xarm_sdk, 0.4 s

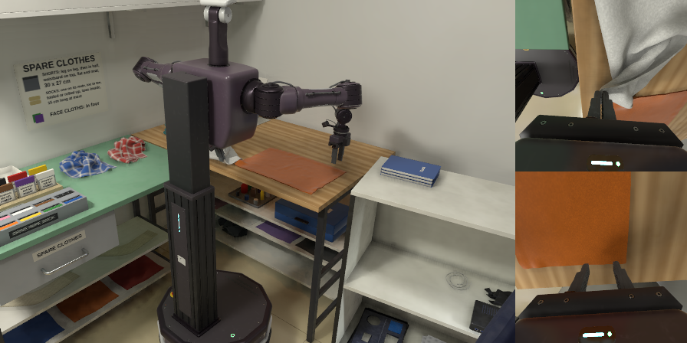R 555 -235 880, -6 0 -100, 100 1 -6, 44. L 274 215 837, 25 -20 -95, 97 0 26, 3. Base. Camera -1022 -1108 1661, 69 58 -43, 66 -76 2
right.set_servo_cartesian([555.1, -234.5, 879.6, -176.8, 0.0, 90.4])
right.set_gripper_position(339)
left.set_servo_cartesian([273.8, 215.5, 837.5, 164.8, 11.0, 87.2])
left.set_gripper_position(20)
base.move(0.0, 0.0, 0.0)

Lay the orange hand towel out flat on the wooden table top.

right.set_servo_cartesian([555.0, -234.6, 879.7, -176.8, 0.0, 90.4])
left.set_servo_cartesian([266.4, 215.2, 826.3, 164.4, 11.0, 86.6])
left.set_gripper_position(151)
base.move(-0.1, 0.0, 0.0)
